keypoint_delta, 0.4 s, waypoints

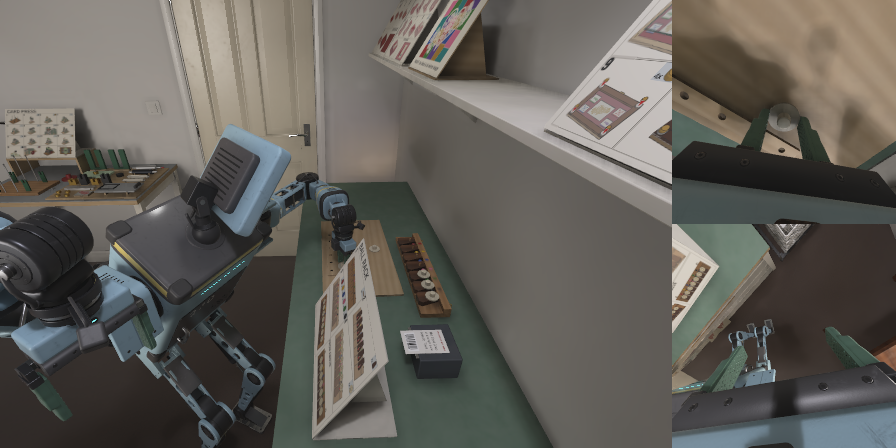R -318 408 292, 0 100 0, -47 0 -88, 110. L 26 766 1013, 0 100 1, 44 1 -90, 40. Base. Camera 793, 0 51 86, 100 0 0

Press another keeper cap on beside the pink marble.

R500500500 L500501500482500536517500464 B500500500
